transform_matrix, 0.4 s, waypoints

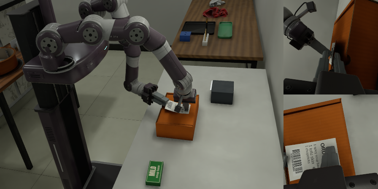R 536 17 897, 2 47 -88, 100 -2 1, 0. L 434 24 904, 88 -45 -12, -13 0 -99, 13. Base. Camera 661 -1075 1666, -25 81 -53, 97 25 -8
right matrix: 0.018 1.000 0.018 0.536 0.881 -0.024 0.472 0.017 0.472 0.008 -0.882 0.897; gripper: 0.000
left matrix: -0.452 -0.131 0.883 0.434 -0.891 0.005 -0.455 0.024 0.055 -0.991 -0.119 0.904; gripper: 0.013
base: 0.000 0.000 0.000

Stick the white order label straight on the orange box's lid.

right matrix: 0.019 1.000 0.017 0.535 0.883 -0.025 0.469 0.017 0.469 0.007 -0.883 0.892
left matrix: -0.451 -0.138 0.882 0.425 -0.890 -0.001 -0.455 0.062 0.064 -0.990 -0.123 0.931; gripper: 0.021
